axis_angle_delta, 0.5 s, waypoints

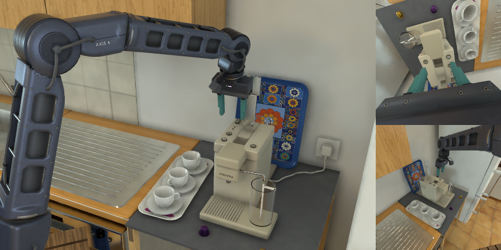R 788 147 360, 10 10 -99, -71 71 0, 57. Camera 289 -895 921, 29 84 -46, 95 -33 -1

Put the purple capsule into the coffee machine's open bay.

position: -11.0 -8.6 -14.9; rotation: -0.72 0.70 0.01 7.8; gripper: 5.0
